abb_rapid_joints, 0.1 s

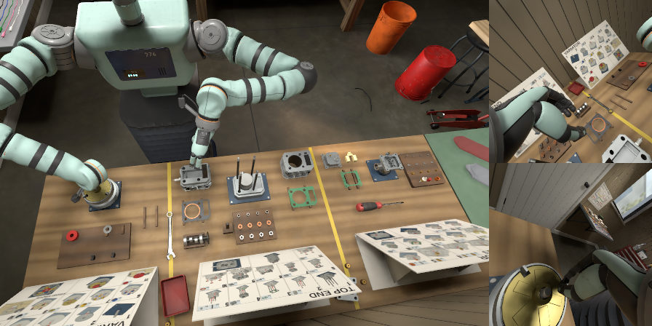R joints 99 51 -118 108 -99 100 -7, 347 -244 96, -4 -2 -100, -77 -64 5, 4, tips 14 27 104, 14 50 105, 5 38 53. L joints 65 72 -45 137 92 -87 102, 407 135 279, -5 -26 -97, -98 17 0, 30, tips 13 -18 105, 18 -61 105, 4 -60 105. Torso joints 277. Base. Camera 775 202 965, -43 10 -89, 14 99 5
T_ROB_R: MoveAbsJ [98.9,50.7,-117.8,107.7,-99.3,100.0,-6.8], vmax, fine, tool0;
T_ROB_R: g_MoveTo 3.9;
T_ROB_R: Set_thumb [13.6,27.5,104.1];
T_ROB_R: Set_index [13.8,50.4,105.1];
T_ROB_R: Set_middle [5.4,37.6,53.0];
T_ROB_L: MoveAbsJ [65.3,72.4,-44.6,137.4,92.0,-87.2,101.7], vmax, fine, tool0;
T_ROB_L: g_MoveTo 29.8;
T_ROB_L: Set_thumb [13.3,-18.2,104.8];
T_ROB_L: Set_index [17.7,-60.8,105.2];
T_ROB_L: Set_middle [3.5,-60.4,105.1];
Set_torso [277.5];
Set_base [0.0,0.0,0.0];

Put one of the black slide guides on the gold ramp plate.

T_ROB_R: MoveAbsJ [99.9,49.1,-118.8,108.8,-101.2,99.9,-8.9], vmax, fine, tool0;
T_ROB_R: g_MoveTo 0.0;
T_ROB_R: Set_thumb [15.5,43.3,98.3];
T_ROB_R: Set_index [16.0,35.8,99.5];
T_ROB_R: Set_middle [5.4,37.6,52.9];
T_ROB_L: MoveAbsJ [65.2,72.4,-44.6,137.4,92.0,-87.2,101.7], vmax, fine, tool0;
T_ROB_L: g_MoveTo 29.9;
T_ROB_L: Set_thumb [13.1,-18.2,104.9];
T_ROB_L: Set_index [17.7,-60.4,105.3];
T_ROB_L: Set_middle [3.5,-61.1,105.3];
Set_base [0.0,-0.2,0.0];
